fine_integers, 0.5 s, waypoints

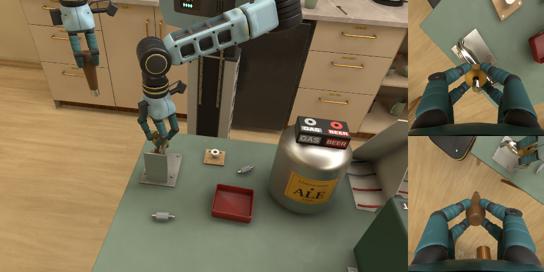R 475 -205 1107, 0 0 -100, 78 62 0, 11, tips 19 -14 130, 19 13 130, -19 12 130, -19 -13 130. L 524 -6 948, 0 0 -100, 49 87 0, 14, tips 19 15 131, 19 -15 130, -19 -16 131, -19 15 130. Camera 1074 231 1464, -74 -16 -65, -25 97 4
47494,-20488,110726,-13697,-28258,-70,1117,1869,-1442,12993,1857,1295,12981,-1857,1170,12975,-1857,-1273,13015,52422,-608,94843,-7975,-30382,-33,1366,1880,1466,13081,1857,-1520,13018,-1857,-1570,13055,-1857,1489,13022

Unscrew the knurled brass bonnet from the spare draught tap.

47483,-20495,110753,-13697,-28256,-77,26,1794,-657,12638,2057,-105,12380,-1657,-31,12475,-1657,15,12432,52384,-566,94910,2790,-31264,-56,1843,1894,1794,13094,1857,-1837,13035,-1857,-1887,13067,-1857,1809,13031
